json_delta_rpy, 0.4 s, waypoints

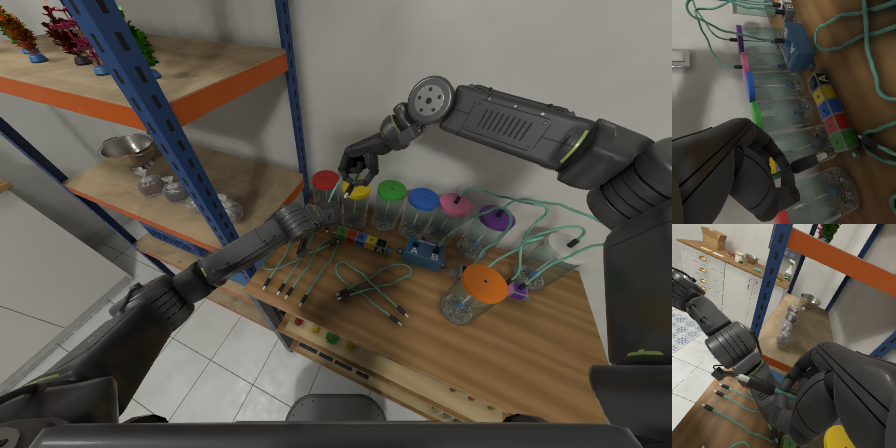R 510 -38 366, -28 17 -95, 50 87 1, 0, tips 15 31 90, 16 45 92, 6 38 53, -9 36 47, -18 35 43. L 588 25 179, 71 19 -68, -22 97 5, 0, tips 15 -30 91, 16 -44 92, 5 -38 53, -8 -35 47, -18 -35 42. Base. Head 0 49. Camera 133 -1 672, 66 0 -75, 0 -100 0

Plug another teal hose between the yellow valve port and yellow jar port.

{"right": {"position": {"x": 22.7, "y": -29.4, "z": -83.2}, "rotation": {"roll": -10.0, "pitch": -18.2, "yaw": 1.6}, "thumb": {"thumb_x": 4.1, "thumb_y": 27.3, "thumb_z": -23.1}, "index": {"index_x": 7.0, "index_y": -26.5, "index_z": -26.1}, "middle": {"middle_x": 0.0, "middle_y": 0.0, "middle_z": -0.1}, "ring": {"ring_x": -0.2, "ring_y": 0.2, "ring_z": 0.0}, "little": {"little_x": 0.3, "little_y": 0.0, "little_z": -0.1}}, "left": {"position": {"x": 44.5, "y": -17.3, "z": 17.7}, "rotation": {"roll": -4.3, "pitch": -3.1, "yaw": 1.1}, "thumb": {"thumb_x": 4.0, "thumb_y": -25.2, "thumb_z": -18.0}, "index": {"index_x": 6.1, "index_y": 22.0, "index_z": -21.0}, "middle": {"middle_x": 0.0, "middle_y": 0.0, "middle_z": -0.1}, "ring": {"ring_x": -1.0, "ring_y": -0.7, "ring_z": 0.2}, "little": {"little_x": 0.5, "little_y": 0.8, "little_z": 0.6}}, "base": {"forward": -0.1, "left": -0.2, "turn_left": 0.0}, "head": {"pan": 0.1, "tilt": 0.0}}
